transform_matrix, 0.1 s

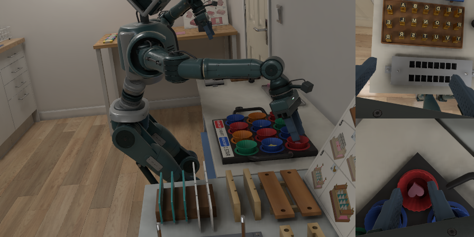R 492 -681 916, 30 -17 -94, -54 -84 -1, 39. L 336 299 1069, 37 -6 -93, -16 -99 1, 110. Base. Camera 174 -1753 1403, -3 94 -35, 100 -1 -10
right matrix: 0.790 -0.536 0.297 0.492 -0.507 -0.844 -0.174 -0.681 0.344 -0.013 -0.939 0.916; gripper: 0.039
left matrix: 0.915 -0.158 0.372 0.336 -0.145 -0.987 -0.065 0.299 0.377 0.006 -0.926 1.069; gripper: 0.110
base: 0.000 0.000 0.000

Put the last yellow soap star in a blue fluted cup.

right matrix: 0.796 -0.529 0.294 0.494 -0.501 -0.849 -0.168 -0.666 0.338 -0.013 -0.941 0.926
